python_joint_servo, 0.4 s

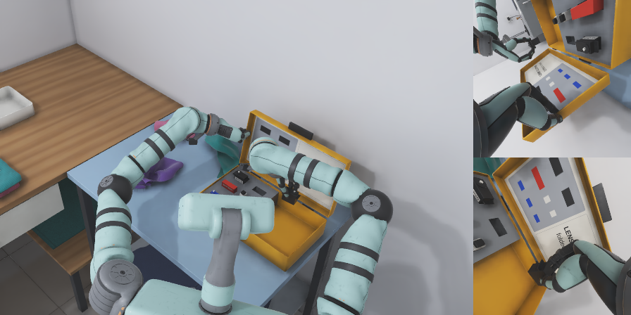R joints 141 45 -90 91 131 -130 131, 597 -79 948, -11 -28 -95, 94 -34 -1, 15, tips 12 24 104, 18 50 105, 4 52 105. L joints 101 53 -46 65 137 -58 -102, 774 91 980, 83 -40 -38, 43 90 0, 0, tips 12 -32 104, 14 -41 105, 5 -38 53. Torso joints 66. Base. Camera -405 -142 1910, 74 16 -65, 26 -96 6
right.servo_j([2.453, 0.788, -1.566, 1.597, 2.280, -2.276, 2.294])
right.gripper.move(0.015)
right.move_thumb(0.012, 0.024, 0.104)
right.move_index(0.018, 0.050, 0.105)
right.move_middle(0.004, 0.052, 0.105)
left.servo_j([1.764, 0.928, -0.805, 1.141, 2.389, -1.015, -1.787])
left.gripper.move(0.000)
left.move_thumb(0.012, -0.032, 0.104)
left.move_index(0.014, -0.041, 0.105)
left.move_middle(0.005, -0.038, 0.053)
torso.move(0.066)
base.move(0.000, 0.000, 0.000)

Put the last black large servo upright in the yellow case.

right.servo_j([2.453, 0.708, -1.582, 1.476, 2.274, -2.279, 2.292])
right.gripper.move(0.000)
right.move_thumb(0.014, 0.045, 0.097)
right.move_index(0.017, 0.037, 0.100)
right.move_middle(0.004, 0.045, 0.102)
left.servo_j([1.762, 0.930, -0.804, 1.144, 2.389, -1.014, -1.788])
left.move_thumb(0.014, -0.050, 0.097)
left.move_index(0.018, -0.022, 0.095)
left.move_middle(0.006, -0.038, 0.053)
